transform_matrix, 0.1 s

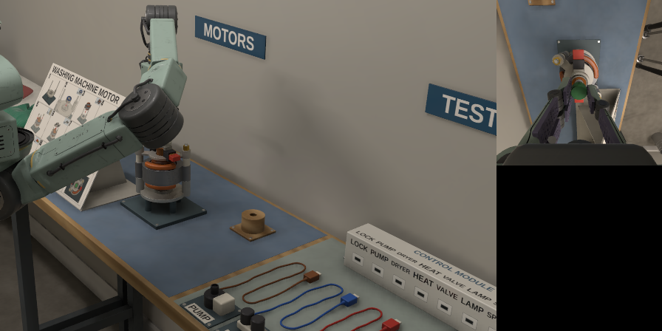R 632 38 230, 0 0 -100, -100 1 0, 24. Base. Camera -239 -1309 791, 60 70 -38, 77 -64 4
matrix: -0.015 -1.000 -0.002 0.632 -1.000 0.015 0.001 0.038 -0.001 0.002 -1.000 0.230; gripper: 0.024
base: 0.000 0.000 0.000

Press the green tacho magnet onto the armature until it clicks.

matrix: -0.007 -1.000 0.005 0.633 -1.000 0.007 0.000 0.038 0.000 -0.005 -1.000 0.223; gripper: 0.001
